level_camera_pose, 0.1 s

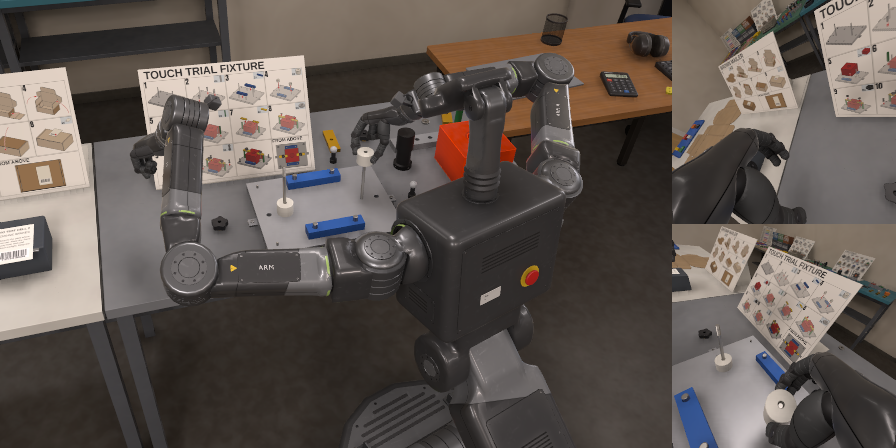R 103 924 1288, -28 91 -30, -73 0 68, 34, tips 15 19 124, 24 68 125, 6 69 125, -10 44 56, -22 42 51. L -337 872 1108, 0 100 0, 86 0 -51, 61, tips 15 -9 125, 24 -85 125, 6 -84 126, -10 -41 66, -22 -40 59. Base. Camera 1084, 2 67 74, 100 -4 0
R526731572472591470427500568034t500500500i500500500m500500500r500500500l500500500 L416718527500600500586500449061t500500500i500500500m500500500r500500500l500500500 B500500500

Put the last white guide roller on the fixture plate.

R526739572472591470427500568020t501516497i499493498m500493497 L416718527500600500586500449060t500501500m500501500
